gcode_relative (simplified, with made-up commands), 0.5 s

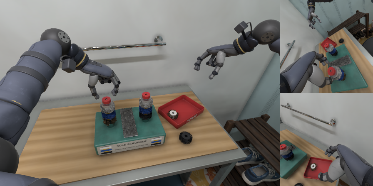R 576 -145 282, -5 43 -90, 99 11 0, 65, tips 15 7 124, 24 86 125, 7 86 125, -10 40 66, -21 39 59. L 583 261 248, 1 0 -100, -13 99 0, 46, tips 15 -16 125, 23 -77 126, 6 -78 126, -10 -40 66, -22 -39 59. Base. Camera 131 268 576, 77 -23 -60, -29 -96 0

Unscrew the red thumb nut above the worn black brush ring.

T2 G91 G1 X0.7 Y1.4 Z-19.5
